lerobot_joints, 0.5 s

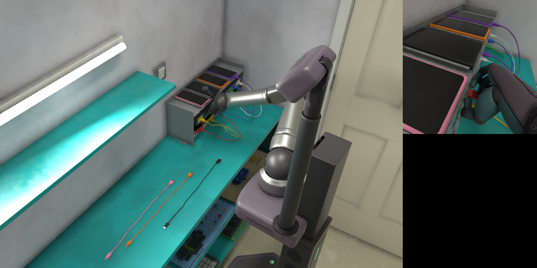R joints 69 74 65 89 55 -54 -47, 622 -345 926, 49 5 -87, 13 -99 2, 13, tips 17 28 107, 17 66 108, 7 44 67, -10 41 60, -21 40 54. Torso joints 726. Base. Camera -342 1022 2165, 46 -61 -64, -79 -61 1
{"j1.pos": 69.4, "j2.pos": 73.9, "j3.pos": 65.1, "j4.pos": 89.5, "j5.pos": 54.9, "j6.pos": -54.1, "j7.pos": -46.9, "grip.pos": 13, "thumb_x.pos": 17.4, "thumb_y.pos": 27.5, "thumb_z.pos": 106.7, "index_x.pos": 17.3, "index_y.pos": 66.1, "index_z.pos": 108.1, "middle_x.pos": 6.5, "middle_y.pos": 44.1, "middle_z.pos": 67.3, "ring_x.pos": -10.0, "ring_y.pos": 40.9, "ring_z.pos": 59.5, "little_x.pos": -21.5, "little_y.pos": 40.2, "little_z.pos": 53.7, "t1.pos": 725.6, "forward.pos": 0.0, "left.pos": 0.0, "turn_left.pos": 0.0}

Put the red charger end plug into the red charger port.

{"j1.pos": 73.4, "j2.pos": 72.7, "j3.pos": 65.3, "j4.pos": 94.3, "j5.pos": 53.4, "j6.pos": -53.9, "j7.pos": -45.3, "grip.pos": 12, "thumb_x.pos": 17.4, "thumb_y.pos": 28.1, "thumb_z.pos": 106.7, "index_x.pos": 17.2, "index_y.pos": 66.7, "index_z.pos": 108.2, "middle_x.pos": 6.5, "middle_y.pos": 43.6, "middle_z.pos": 73.8, "ring_x.pos": -10.0, "ring_y.pos": 39.9, "ring_z.pos": 65.2, "little_x.pos": -21.1, "little_y.pos": 39.0, "little_z.pos": 58.7, "t1.pos": 724.3, "forward.pos": -0.1, "left.pos": -0.1, "turn_left.pos": 0.0}
